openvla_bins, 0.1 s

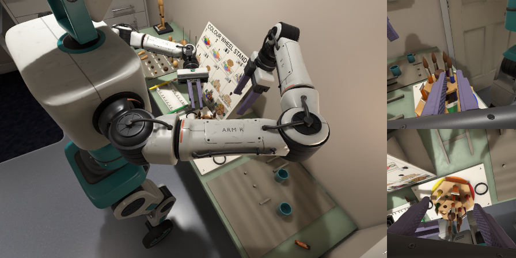R 166 -102 751, -28 55 78, -1 82 -58, 90. L 14 -91 831, 13 94 -31, -99 10 -10, 20. Base. Camera 787, 2 -58 -82

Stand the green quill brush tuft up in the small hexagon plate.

128 128 128 128 128 128 180 122 117 142 153 120 124 60 128 128 128
